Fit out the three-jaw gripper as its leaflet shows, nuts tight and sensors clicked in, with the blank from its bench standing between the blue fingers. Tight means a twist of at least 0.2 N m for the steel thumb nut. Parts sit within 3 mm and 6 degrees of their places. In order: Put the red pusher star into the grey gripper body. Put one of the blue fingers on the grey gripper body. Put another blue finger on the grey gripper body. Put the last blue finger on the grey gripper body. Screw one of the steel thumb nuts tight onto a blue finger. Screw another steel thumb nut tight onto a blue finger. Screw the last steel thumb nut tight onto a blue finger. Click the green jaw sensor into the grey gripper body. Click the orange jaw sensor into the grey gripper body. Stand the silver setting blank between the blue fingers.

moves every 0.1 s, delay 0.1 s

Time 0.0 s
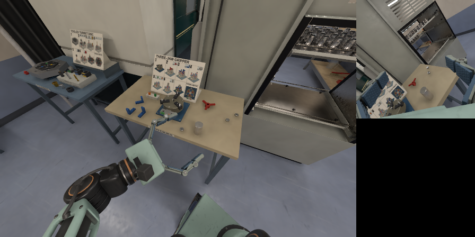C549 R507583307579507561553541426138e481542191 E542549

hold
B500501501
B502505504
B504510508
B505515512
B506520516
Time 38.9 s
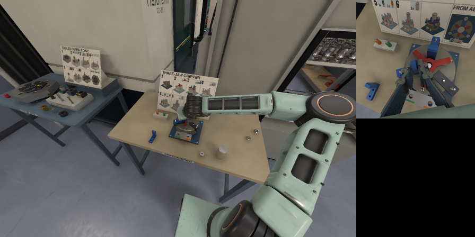C547 R506633382488581558598500521013e596559314 E517547

hold
R500501500
hold
R500501500500500500514
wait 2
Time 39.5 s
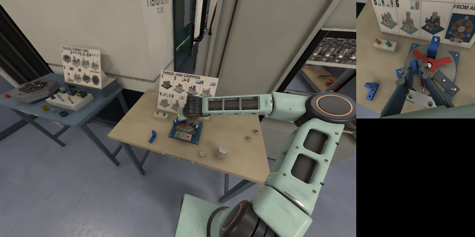C547 R506634382488581558598500521015e596559314 E517547

hold
R501500501
R501495501
R500487500e501497497
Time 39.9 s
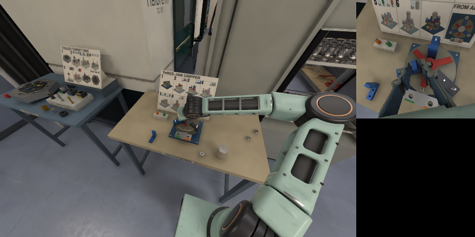C547 R506634382488581558598500521027e596559314 E517547

R497476498500501500500e498491497
R492468497500503500500e491483498
R480467493499506500500e477477506
R468471488499510500500e462475514
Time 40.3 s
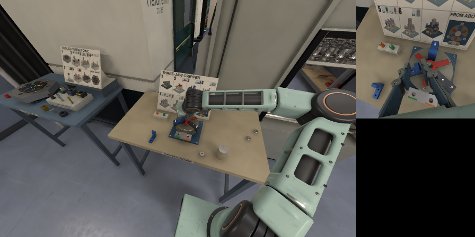C547 R505624381489581558598500519027e595555312 E517547

R458484484499514500500e446477522
R453501482499516499500e436483526
R451517482499516500500e431493528
R452529482499516500500e430505528
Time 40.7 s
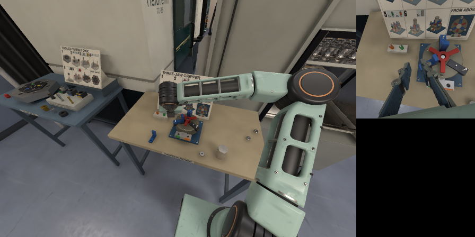C547 R488617374500582557600500500027e573545321 E517547

R454536481499516500500e429515525
R453538481499515501500e430521520
R458535483499513501500e439523514
R466532486499511501500e449523509
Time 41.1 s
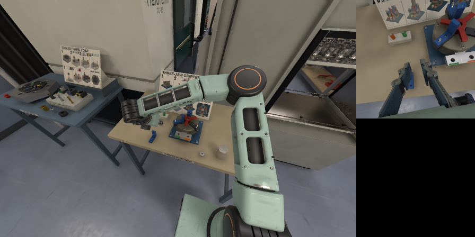C547 R467632366514583554597500475027e542551332 E517547

R478525491499507501500e467519505
R488516495500503501500
R495507498
hold
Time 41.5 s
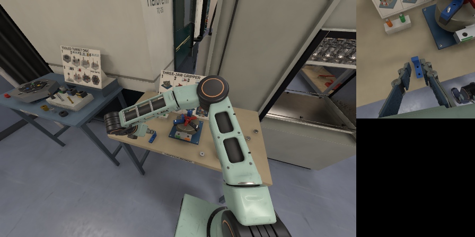C547 R456643362520583551593500463027e526559334 E517547

hold
hold
R502506503500500500515
R503513507
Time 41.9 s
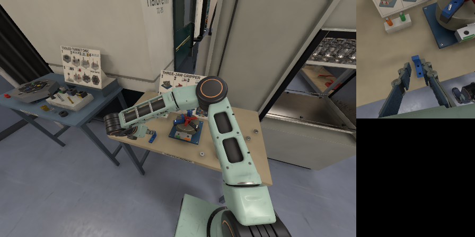C547 R456643362520583552593500464027e525559334 E517547

R505521513499501500500
R507526516
R506524514500501500500
R504516509
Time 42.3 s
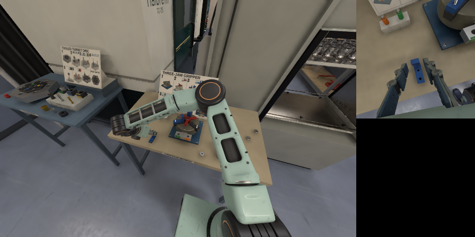C547 R458652367521584550593500463042e526564336 E517547

R502507504
hold
R500500500
hold
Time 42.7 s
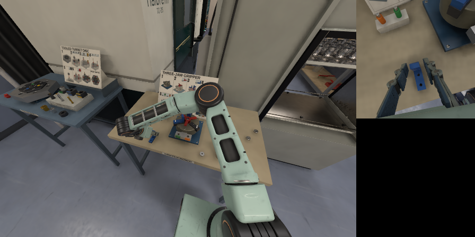C547 R459656369521584551592500462042e526566337 E517547

R500500500500500500460
R500500500500500500460
R500500500500500500460
R500500500500500500464
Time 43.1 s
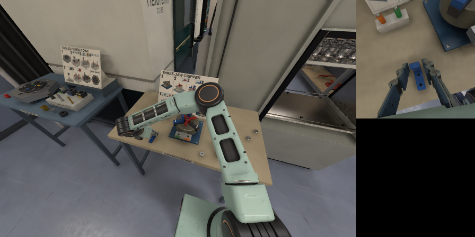C547 R459656369521584551593500462031e526566337 E517547

hold
hold
R500499500
R500494500e502500500
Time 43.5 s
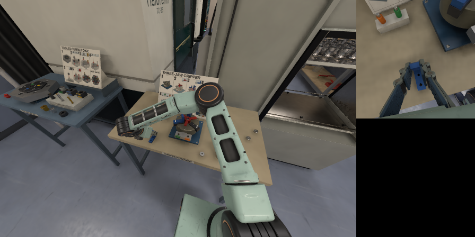C547 R459656369521584551593500462021e526566337 E517547

R501486499500499500500
R508476497500495500500
R516466495500491500500
R528461490499484500500e550469489
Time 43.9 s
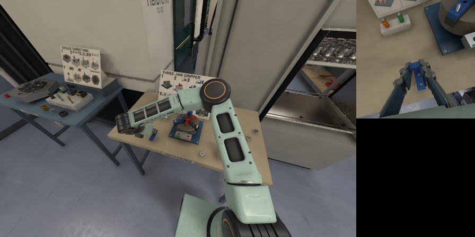C547 R461648368518583552594500467021e530562336 E517547

R537460487499478500500e568468483
R543461485499474500500e578471474
R545461485499473499500e585476464
R546465489499473499500e586490458
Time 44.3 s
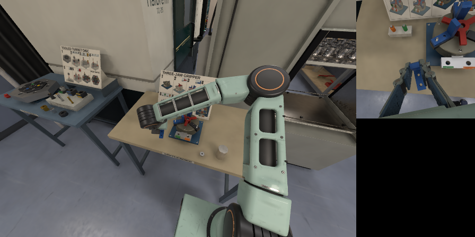C547 R477631363499584555600500501021e558548328 E517547

R548471497499473499500e586507455
R549481510499475500500e580524456
R550489522499476500500e569536460
R550496530500477500500e556543466
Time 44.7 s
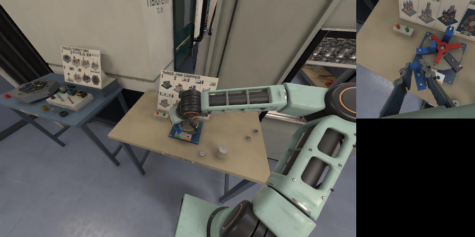C547 R499620364479584549592500540021e594550310 E517547

R549501532500478500500e542543473
R540507526501483500500e527535481
R528511519501488500500e515527490
R515511510501493499500e506516497
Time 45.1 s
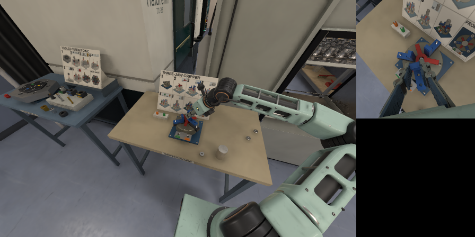C547 R518621376465584541576501564021e614568297 E517547

R505510503e502508500
R501506500
hold
hold
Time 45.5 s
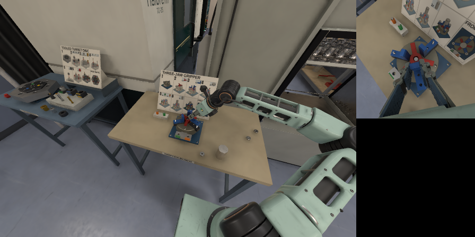C547 R521625378464584540574500568021e616573296 E517547

hold
R500501501
R500504501
R500508500
R499512500
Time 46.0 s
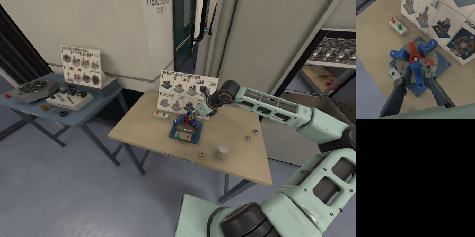C547 R521626378464584540574500567021e616574297 E517547

R500514500
R500514500
R500512500
R500508500
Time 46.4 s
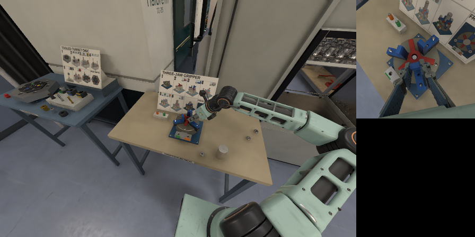C547 R521631378464584540574500567021e616576297 E517547

hold
hold
R500502500499500500517
hold
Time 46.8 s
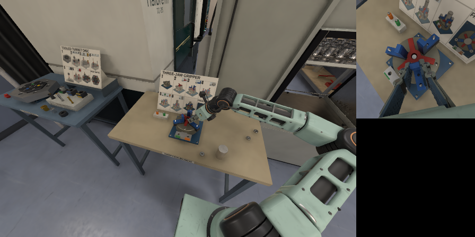C547 R521633378464584540574500567021e616576297 E517547

hold
hold
hold
hold
R500497500
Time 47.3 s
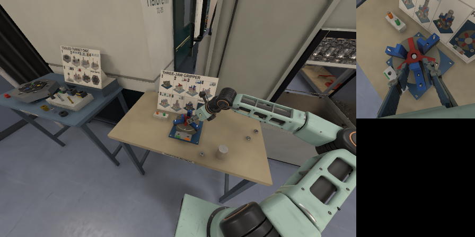C547 R521633378464584540574500567038e616577297 E517547

R500491500
R501483498500499499500e499496500
R503476496499497499500e499492498
R509483487496492496500e501492495
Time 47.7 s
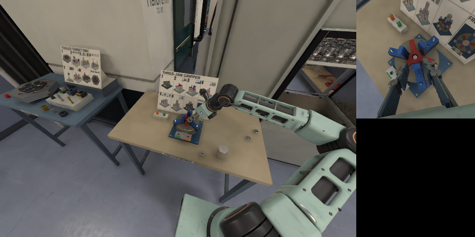C547 R521628377464585539573500568038e616575297 E517547

R516497475493484492500
R523512464491477489500
R528524457490472485500
R531531453491469482500e504504495
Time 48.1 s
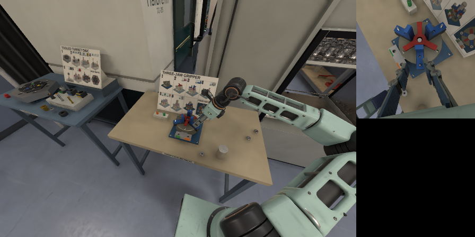C547 R529628365468592521552499585038e617573294 E517547

R532533451492467481500e504504495
R531532454494470481500
R528531459496474483500
R521526470498480487500
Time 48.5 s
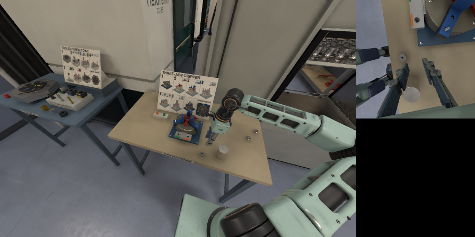C547 R542642345490599502509499600038e619574290 E517547

R512518483499488492500
R505511492499494496500
Re500503502
R500501499
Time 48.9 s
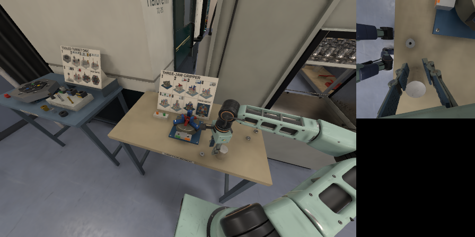C547 R547650338500600500492500600038e620573289 E517547

hold
R500500500
R497501500500500500506
R491503499
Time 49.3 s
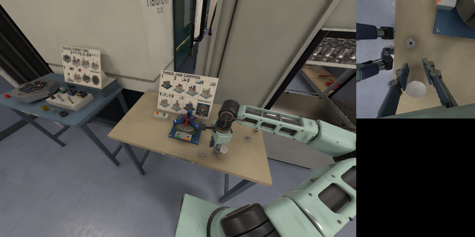C547 R547650338500600500492500600038e620574289 E517547

R483507499
R474512498e488504524
R474516498e487507525
R479518498e488508521
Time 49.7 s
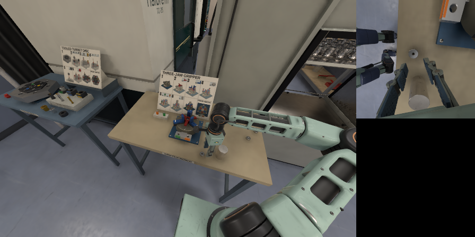C547 R538654337500600500492500600044e617575295 E517547

R488517499500500500500e494509513
R495514500
R499509500
hold
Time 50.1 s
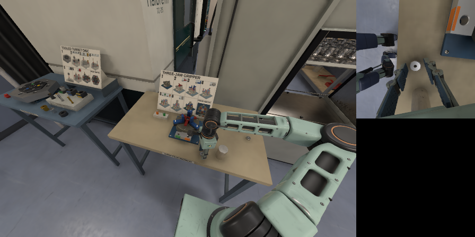C547 R534661337501600500492500600044e613578302 E517547

hold
hold
R500500500500500500460
R500500500500500500460
R500500500500500500460
